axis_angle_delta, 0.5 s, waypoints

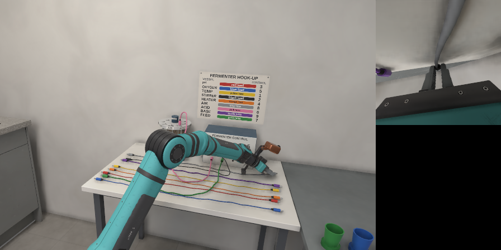R 946 -537 24, 41 -72 -55, 87 49 0, 14. Camera -336 -468 652, 91 30 -30, 33 -94 4

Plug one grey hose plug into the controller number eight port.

position: -5.3 0.6 10.9; rotation: 0.68 0.14 0.72 17.5; gripper: 0.0
